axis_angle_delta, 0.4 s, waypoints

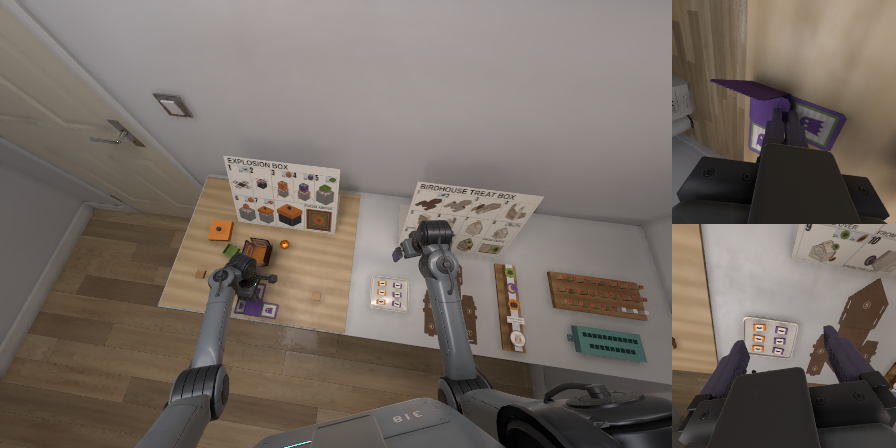R 359 -293 202, 0 0 -100, 0 -100 0, 94. L 348 279 31, -39 15 -91, 85 -32 -41, 7. Base. Camera 215 -11 990, 36 -7 -93, -20 -98 0

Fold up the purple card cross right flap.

right position: 0.0 0.0 0.0
left position: -1.3 0.3 2.8; rotation: -0.38 -0.93 -0.01 6.9; gripper: 0.6
base: 0.0 0.0 0.0
